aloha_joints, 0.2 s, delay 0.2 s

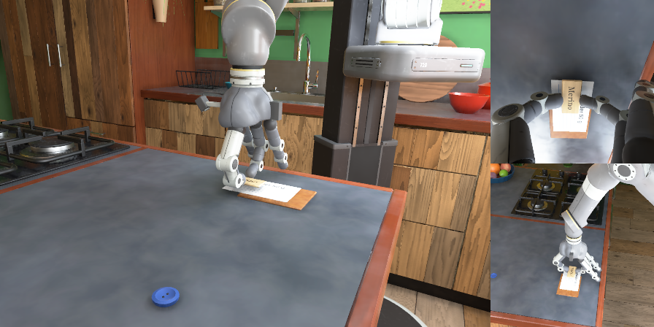R joints 49 46 -24 111 25 36 119, 232 -466 17, -1 2 -100, -71 71 2, 26, tips 0 -27 158, 30 115 166, 0 22 160, -30 114 166. Torso joints 910. Camera 846 -668 248, -91 30 -29, 30 95 3
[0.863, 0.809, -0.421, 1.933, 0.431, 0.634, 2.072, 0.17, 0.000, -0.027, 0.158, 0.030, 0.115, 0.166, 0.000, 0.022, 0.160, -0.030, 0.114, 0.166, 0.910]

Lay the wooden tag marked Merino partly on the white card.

[0.870, 0.820, -0.412, 1.930, 0.443, 0.622, 2.067, 0.08, 0.000, -0.026, 0.157, 0.030, 0.115, 0.165, 0.000, 0.020, 0.159, -0.030, 0.115, 0.166, 0.910]
